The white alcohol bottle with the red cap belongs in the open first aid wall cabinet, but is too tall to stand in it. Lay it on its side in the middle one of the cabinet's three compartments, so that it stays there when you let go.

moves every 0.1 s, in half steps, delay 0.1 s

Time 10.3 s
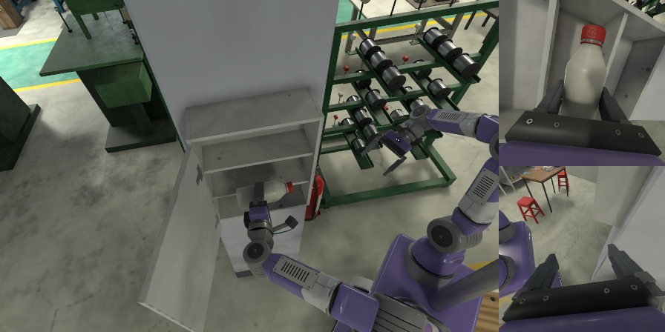C553 R597713407428554457440482578094e663649369 L494687370503524597507597476063e552656275

L488512587499500504500
L491504578
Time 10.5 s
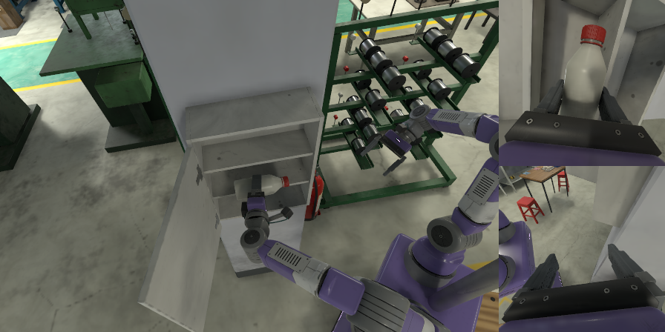C553 R597713407428554457440482578094e663649369 L492690381502526597504597474063e549659282

L493502568
L494500556
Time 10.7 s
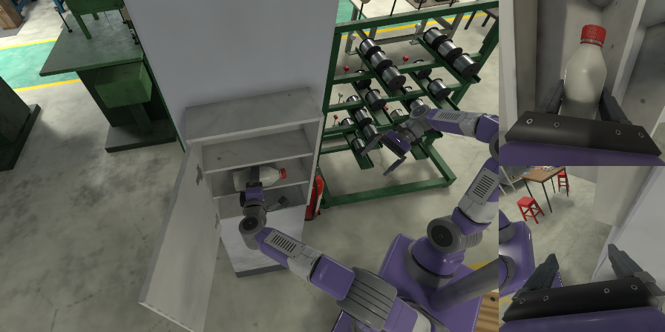C553 R597713407428554457440482578094e663649369 L490691389502526597504597474063e546662287

L496498546
L497498536
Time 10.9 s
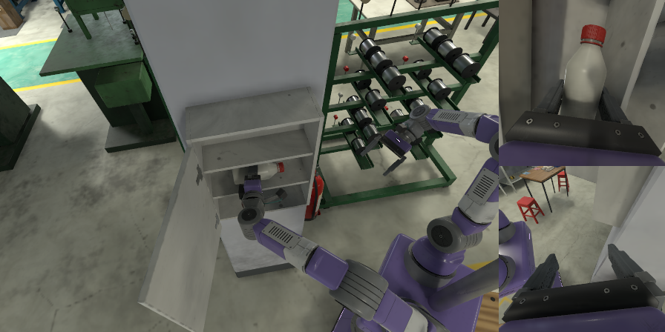C553 R597713407428554457440482578094e663649369 L490692395502526597504597474063e545664291

L497500524
L499498510
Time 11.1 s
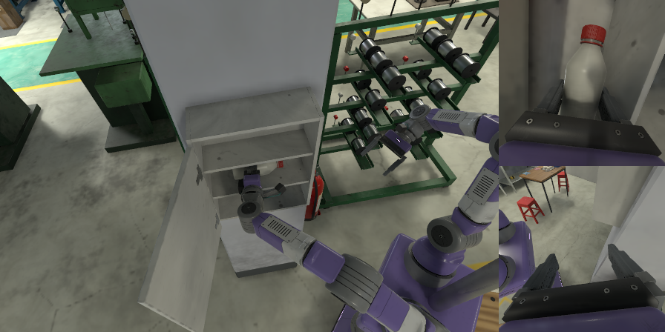C553 R597713407428554457440482578094e663649369 L489692398502525597504597475063e544665294

hold
hold
